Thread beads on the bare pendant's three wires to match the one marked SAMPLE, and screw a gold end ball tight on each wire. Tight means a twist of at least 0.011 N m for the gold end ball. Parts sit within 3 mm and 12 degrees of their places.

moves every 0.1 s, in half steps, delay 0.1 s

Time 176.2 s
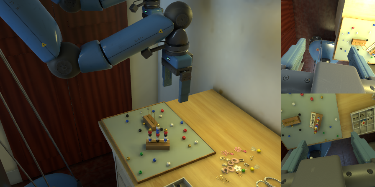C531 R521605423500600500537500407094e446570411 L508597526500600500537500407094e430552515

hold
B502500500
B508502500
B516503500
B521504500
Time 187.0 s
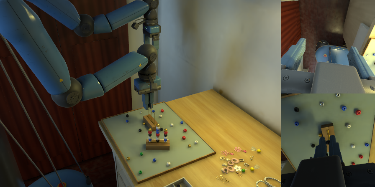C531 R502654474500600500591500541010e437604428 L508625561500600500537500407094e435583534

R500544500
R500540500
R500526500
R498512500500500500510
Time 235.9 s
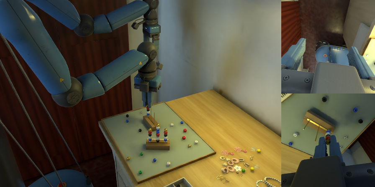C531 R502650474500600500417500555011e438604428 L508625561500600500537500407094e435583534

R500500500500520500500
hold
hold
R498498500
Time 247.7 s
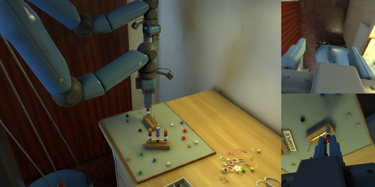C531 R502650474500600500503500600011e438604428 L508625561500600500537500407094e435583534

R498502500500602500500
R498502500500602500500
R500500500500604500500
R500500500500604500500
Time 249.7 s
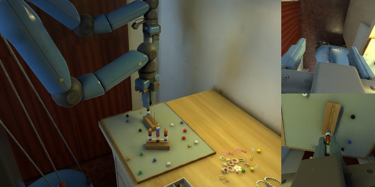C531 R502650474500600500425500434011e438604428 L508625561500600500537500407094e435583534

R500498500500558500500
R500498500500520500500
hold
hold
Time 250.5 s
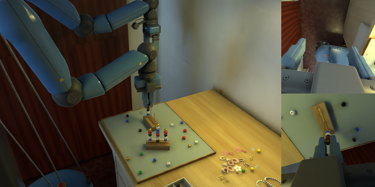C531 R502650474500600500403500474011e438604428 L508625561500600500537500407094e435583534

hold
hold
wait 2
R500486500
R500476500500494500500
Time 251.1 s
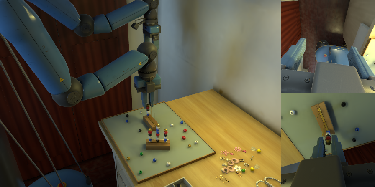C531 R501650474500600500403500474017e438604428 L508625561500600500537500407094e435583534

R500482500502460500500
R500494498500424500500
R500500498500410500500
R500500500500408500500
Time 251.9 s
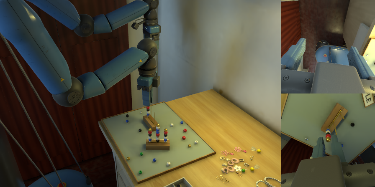C531 R502647474500600500471500404017e438604428 L508625561500600500537500407094e435583534

R500498500500406500500
R500500500500408500500
R500500500500408500500
R500500500500406500500
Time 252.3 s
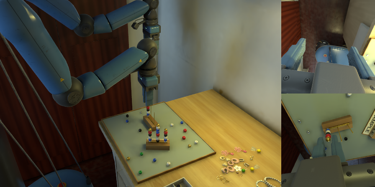C531 R502647474500600500542500409017e438604428 L508625561500600500537500407094e435583534

R500500500500406500500
R498498502500410500503
R496492508500432500500
R493488514500454500500
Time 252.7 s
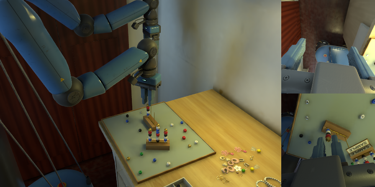C531 R501647474500600500591500458017e438604428 L508625561500600500537500407094e435583534

R487492528500464500500
R481502539500464500500
R478526543500464500500
R478550541500466500500
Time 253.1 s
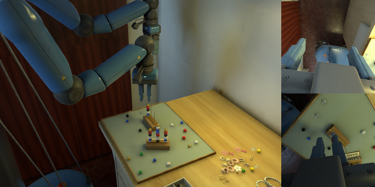C531 R499646480500600500599500490020e438603431 L508625561500600500537500407094e435583534

R483560535500466500500
R487558528502466500500
R491546518502464500500
R494530508502464498500
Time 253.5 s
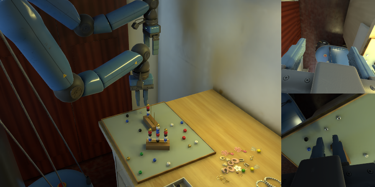C531 R495658488499600500599501516020e438603433 L508625561500600500537500407094e435583534

R496514504502470498500
R498506502500476500500
R500502502500486500500
hold
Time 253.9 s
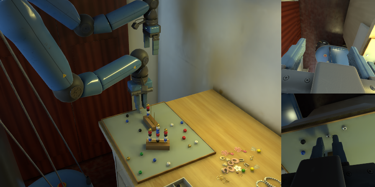C531 R494663490500600500592500539020e437603433 L508625561500600500537500407094e435583534

hold
hold
R500514498
R500526498
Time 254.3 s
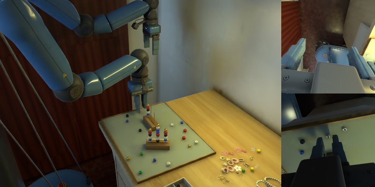C531 R494663490500600500591500541020e437603433 L508625561500600500537500407094e435583534

R500526500
R500520500
R498512500
R500506500
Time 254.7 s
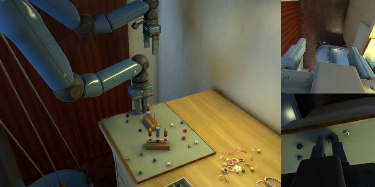C531 R494669490500600500591500541020e437603434 L508625561500600500537500407094e435583534

hold
hold
R498500500500500500487
hold
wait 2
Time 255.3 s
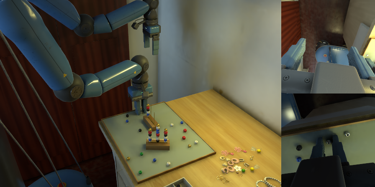C531 R494669490500600500591500541015e437603434 L508625561500600500537500407094e435583534

hold
hold
R500496500
R500484498
R500468498
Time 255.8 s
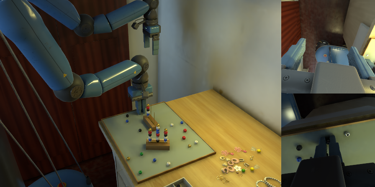C531 R494669490500600500591500541009e437603434 L508625561500600500537500407094e435583534

R504442492
R509420482
R515412469
R522416455
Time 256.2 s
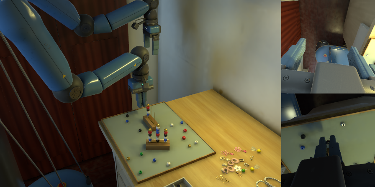C531 R495657488500600501591500541009e437603432 L508625561500600500537500407094e435583534

R528428441
R533440429
R535462423
R535486423
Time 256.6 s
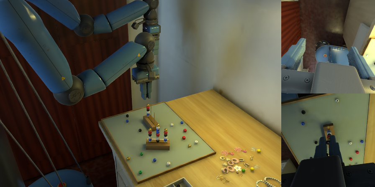C531 R501640475500600501591499541009e439603429 L508625561500600500537500407094e435583534

R526510441
R517526465
R509528482
R502522492
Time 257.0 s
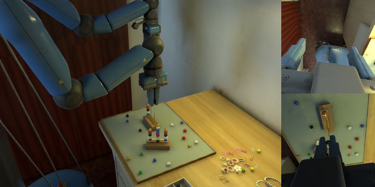C531 R507641462500600501591500541009e439604425 L508625561500600500537500407094e435583534

R500512498
R500504500
R500502500
hold
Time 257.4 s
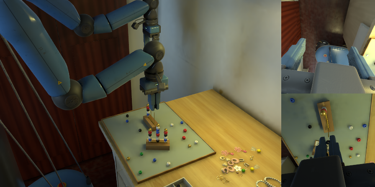C531 R507645462500600500591500541009e439604424 L508625561500600500537500407094e435583534

hold
hold
R500512500
R500524502
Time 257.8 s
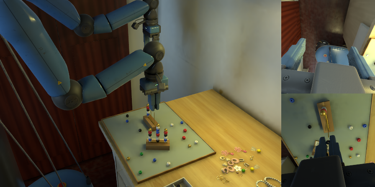C531 R507646462500600500591500541009e438604424 L508625561500600500537500407094e435583534

R500522500
R500516500
R498516500
R498520500
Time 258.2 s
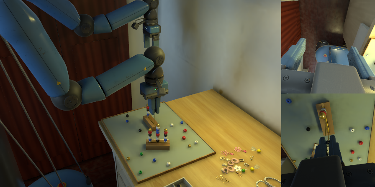C531 R507651462500600500591500541009e438604424 L508625561500600500537500407094e435583534

R500530500
R500540500
R500544500
R500542500
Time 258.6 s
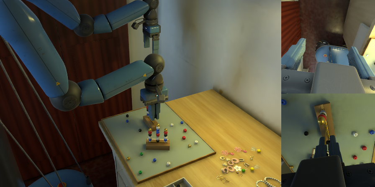C531 R507658462500600500591500541009e437605424 L508625561500600500537500407094e435583534

R500526500
R500510500500500500511
R500504500
hold
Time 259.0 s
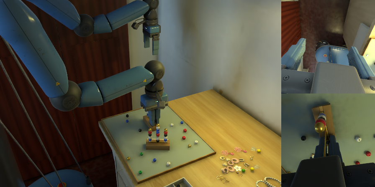C531 R507663462500600500591500541009e437605424 L508625561500600500537500407094e435583534

hold
hold
hold
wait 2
R500482500
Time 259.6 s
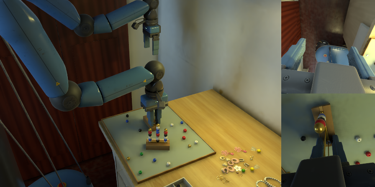C531 R507663462500600500591500541020e437605424 L508625561500600500537500407094e435583534

R500464500
R500440500
R498420500
R488416504
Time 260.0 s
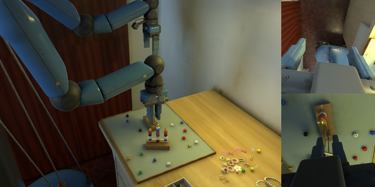C531 R507655462500600500591500541020e437605424 L508625561500600500537500407094e435583534

R476428509
R457462518
R439500526
R429534529
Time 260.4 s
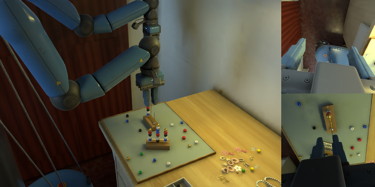C531 R500641465500600500591500541020e434605424 L508625561500600500537500407094e435583534

R429556529
R435568528
R441570524
R455560518
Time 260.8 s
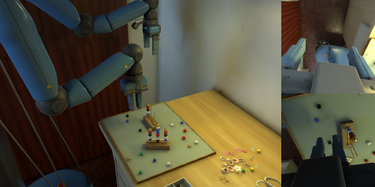C531 R485654471500600500591500541020e424607420 L508625561500600500537500407094e435583534

R472544513
R484526505
R492512502
hold
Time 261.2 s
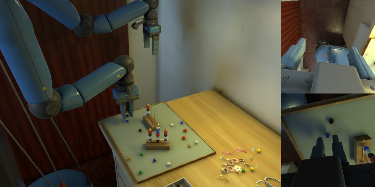C531 R480662473500600500591500541020e422608418 L508625561500600500537500407094e435583534

hold
R500500500
hold
R500502500
R500512500
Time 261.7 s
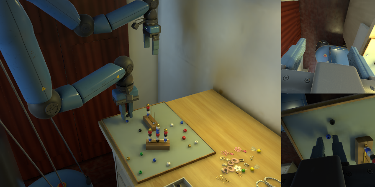C531 R479663474500600500591500541020e422608418 L508625561500600500537500407094e435583534

R500524500
R500524500
R500518500
R500512500
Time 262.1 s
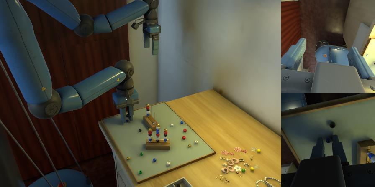C531 R479667474500600500591500541020e422608418 L508625561500600500537500407094e435583534

R500508500
hold
hold
R500498500500500500488
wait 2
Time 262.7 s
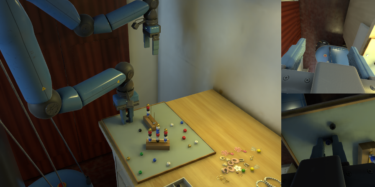C531 R480669474500600500591500541020e422608418 L508625561500600500537500407094e435583534

hold
R498500500
hold
R500498498500500500497
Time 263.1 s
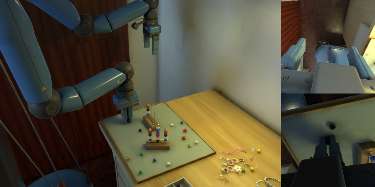C531 R479669474500600500591500541010e422608418 L508625561500600500537500407094e435583534

R500482498
R504464498
R516438495
R530418487
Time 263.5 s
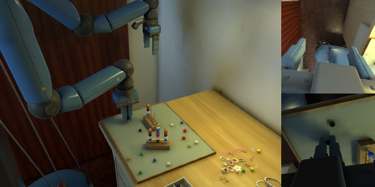C531 R480665473500600500591500541010e422608418 L508625561500600500537500407094e435583534

R549416480
R565424472
R575438469
R579454467
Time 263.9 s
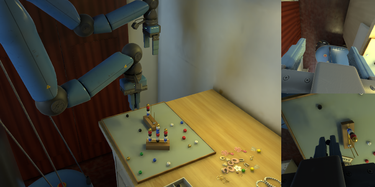C531 R492645468500600501591500541010e431606423 L508625561500600500537500407094e435583534

R569480469
R555500476
R533512485
R514516493
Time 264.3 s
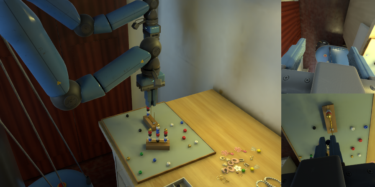C531 R505642463499600500591500541010e438604425 L508625561500600500537500407094e435583534

R504514498
hold
R500502500
hold
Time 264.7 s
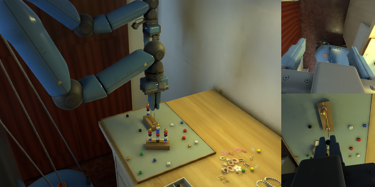C531 R507645462500600500591500541010e439604425 L508625561500600500537500407094e435583534

hold
hold
R498512500
R500524500
R500522500
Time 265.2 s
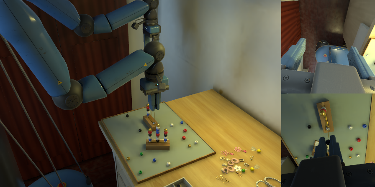C531 R507646462500600500591500541010e439604424 L508625561500600500537500407094e435583534

R500514500
R498516500
R498520500
R500528500
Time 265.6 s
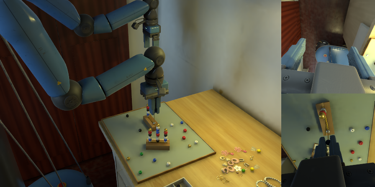C531 R507650462500600500591500541010e438604424 L508625561500600500537500407094e435583534

R500534500
R500538500
R500536500500500498500
R500522500
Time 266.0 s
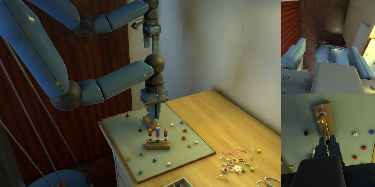C531 R507658462500600500591500541010e437605424 L508625561500600500537500407094e435583534

R498510500500500500510
hold
hold
hold
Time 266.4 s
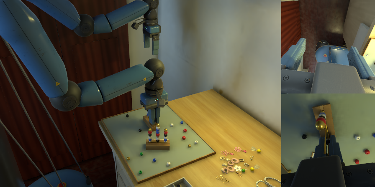C531 R507661462500600500591500541010e437605424 L508625561500600500537500407094e435583534

hold
hold
hold
hold
R500482500
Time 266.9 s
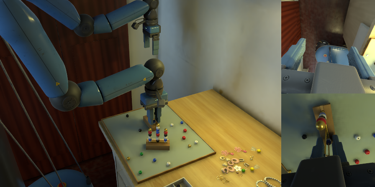C531 R507661462500600500591500541020e437605424 L508625561500600500537500407094e435583534

R502460500
R502434500
R506422500
R524450503
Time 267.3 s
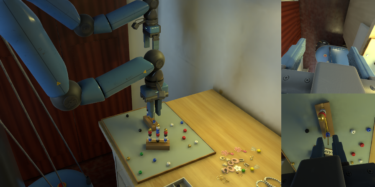C531 R508648462500600500591500541020e439604424 L508625561500600500537500407094e435583534

R542492508
R558538510
R566566510
R554568508
